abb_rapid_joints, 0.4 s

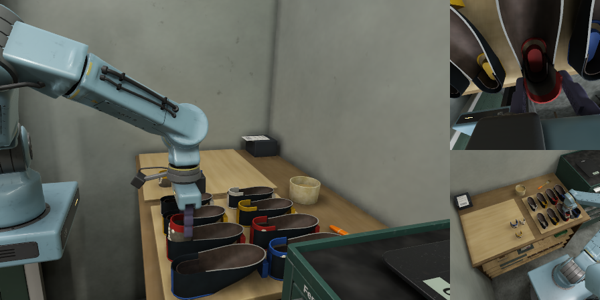R joints 76 55 71 114 -83 74 5, 454 -235 92, -1 -2 -100, -1 -100 2, 49. Torso joints 467. Camera 357 -820 416, 29 92 -28, 96 -29 3
MoveAbsJ [76.2,54.6,70.7,113.9,-82.9,73.5,4.7], vmax, fine, tool0;
g_MoveTo 49.1;
Set_torso [467.3];

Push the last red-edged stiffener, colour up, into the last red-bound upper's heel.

MoveAbsJ [76.1,55.5,69.8,114.6,-83.5,72.6,6.2], vmax, fine, tool0;
g_MoveTo 41.4;
